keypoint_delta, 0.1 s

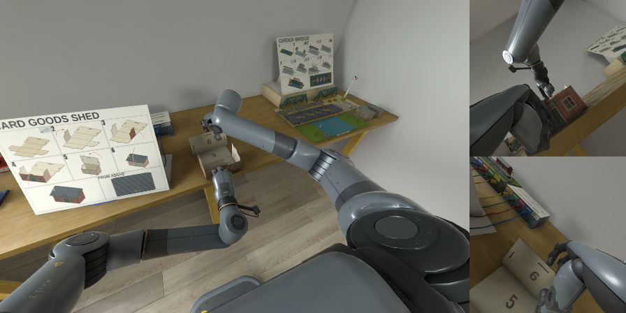R -98 432 551, -3 100 4, -58 -5 81, 27, tips 17 16 108, 27 75 109, 6 44 75, -13 40 67. L -47 493 384, -22 57 79, 16 82 -54, 0, tips 24 -44 81, 23 -44 123, 6 -44 75, -13 -40 67. Base. Head -21 46. Camera 520, 0 72 69, 100 0 0

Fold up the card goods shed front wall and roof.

R499502500504499496499499503t500499500i500501501m500500500r500500500 L500500500500500500500500500t500501499i500498501m500500500r500500500 B500500500 E501500
